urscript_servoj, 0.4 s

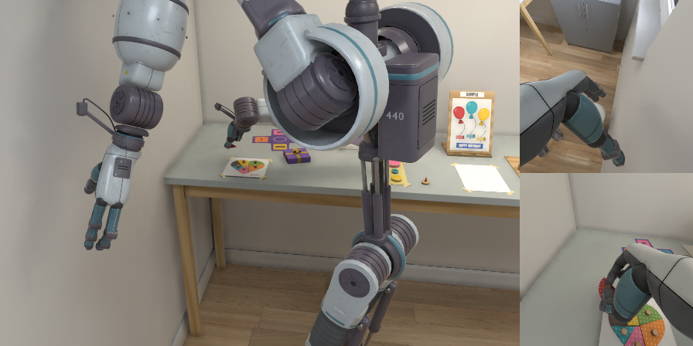R joints 46 46 -58 108 12 -92 129, 688 -275 72, 42 15 -89, 35 -94 0, 0, tips 24 47 133, 27 73 135, 9 56 79. L joints 146 -7 142 142 147 8 170, 364 513 272, 58 18 -80, 75 -51 42, 119, tips 21 14 152, 30 -130 154, 6 -130 154. Torso joints 569. Base. Camera -440 938 788, 56 -69 -45, -79 -62 -2
servoj([0.7982, 0.8050, -1.0197, 1.8876, 0.2051, -1.6042, 2.2537]) # right
rq_move(255) # right
set_thumb([0.024, 0.047, 0.133]) # right
set_index([0.027, 0.073, 0.135]) # right
set_middle([0.009, 0.056, 0.079]) # right
servoj([2.5416, -0.1259, 2.4847, 2.4858, 2.5730, 0.1323, 2.9610]) # left
rq_move(0) # left
set_thumb([0.021, 0.014, 0.152]) # left
set_index([0.030, -0.130, 0.154]) # left
set_middle([0.006, -0.130, 0.154]) # left
set_torso([0.569])
set_base([0.000, 0.000, 0.0000])

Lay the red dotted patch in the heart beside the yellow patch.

servoj([0.7380, 0.7340, -1.0237, 1.8806, 0.1376, -1.7795, 2.4268]) # right
set_thumb([0.025, 0.051, 0.131]) # right
set_index([0.028, 0.069, 0.133]) # right
servoj([2.5457, -0.1269, 2.4841, 2.4875, 2.5727, 0.1326, 2.9607]) # left
set_base([0.000, 0.000, 0.0001])
